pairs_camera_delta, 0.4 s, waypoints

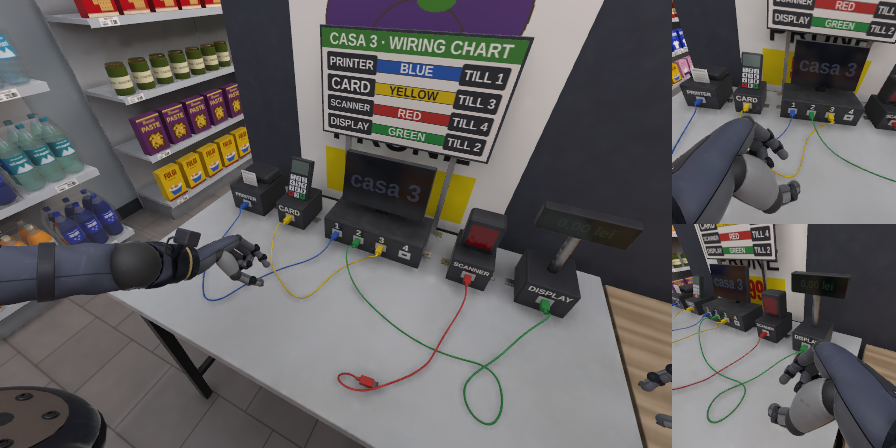R 454 250 408, -62 45 65, 21 -70 68, 15, tips 14 26 124, 15 68 125, 7 43 74, -10 40 66, -21 39 59. L -153 97 595, 67 58 46, -8 68 -73, 18, tips 14 -24 124, 15 -70 125, 6 -44 74, -10 -40 66, -22 -39 59. Base. Head 22 40. Camera 631, 0 -77 -64

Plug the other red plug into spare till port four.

R: position x=+0 y=+0 z=+0 grip=-1 thumb thumb_x=+0 thumb_y=+0 thumb_z=+0 index index_x=-1 index_y=+0 index_z=+0 middle middle_x=+0 middle_y=+0 middle_z=+0 ring ring_x=+0 ring_y=+0 ring_z=+0 little little_x=+1 little_y=+0 little_z=+0 | L: position x=+114 y=+102 z=-39 rotation rx=-8.1 ry=+8.3 rz=+6.1 grip=-1 thumb thumb_x=+0 thumb_y=+0 thumb_z=+0 index index_x=+0 index_y=+0 index_z=+0 middle middle_x=+0 middle_y=+0 middle_z=+0 ring ring_x=+0 ring_y=+0 ring_z=-1 little little_x=+0 little_y=+0 little_z=+0 | base forward=+0 left=+0 turn_left=+0.0
